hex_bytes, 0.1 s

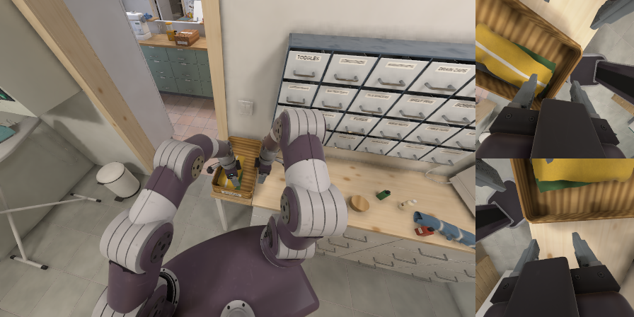R 115 675 430, -7 100 0, 10 1 100, 68. L -13 680 417, 21 98 2, 15 -1 -99, 68. Base. Head -20 52. Camera 829, 0 78 62, 100 0 0

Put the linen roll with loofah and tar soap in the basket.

7F77DF7F880D8007993BE7FB8037FC7D981085F3C4800800800800800
